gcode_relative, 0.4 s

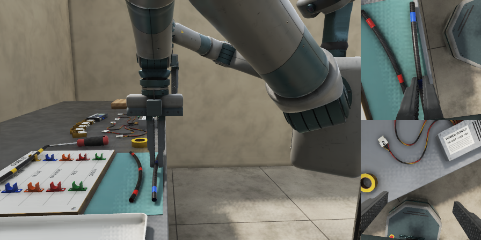R 603 13 148, 0 0 -100, 0 -100 0, 128. L 400 349 34, 0 0 -100, -85 -53 1, 9. Camera 40 837 263, 50 -84 -20, -86 -51 0

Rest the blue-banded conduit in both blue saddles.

T1 G91 G1 X0.0 Y-0.2 Z-0.1
T2 G91 G1 X65.5 Y46.9 Z21.6 A0.1 B-0.4 C0.5 S0.4
